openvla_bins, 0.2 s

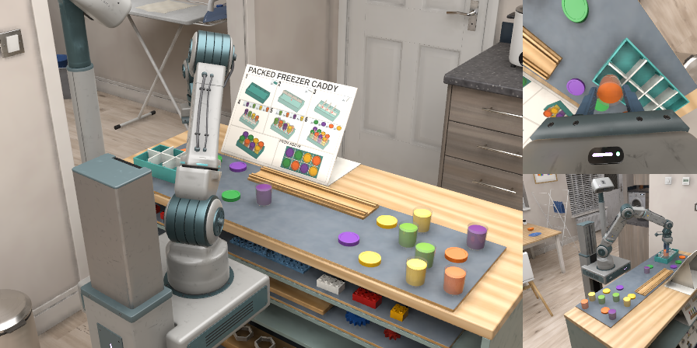R -175 -94 1979, 3 90 43, -98 10 -14, 47. Base. Camera 910, -2 -90 -44

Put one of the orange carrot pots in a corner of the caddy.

129 141 133 128 128 128 80 128 128 128
